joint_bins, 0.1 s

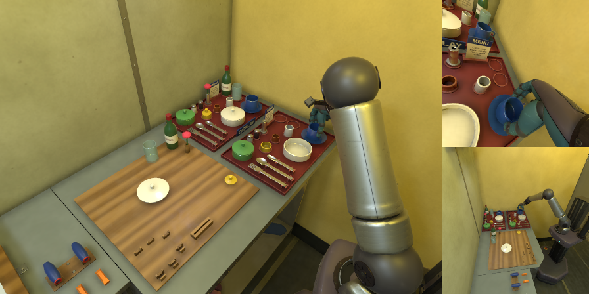R joints 46 41 -40 92 67 30 -58, 255 -557 57, 1 0 -100, 41 -91 0, 51, tips 15 10 124, 24 76 125, 6 75 125, -10 43 56, -22 42 51. Torso joints 588. Base. Camera 256 357 707, 29 -69 -67, -92 -40 1

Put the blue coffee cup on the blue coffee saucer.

128 128 128 128 128 128 128 162 128 125 128 128 132 128 128 132 128 128 128 128 128 128 128 128 128 128 128
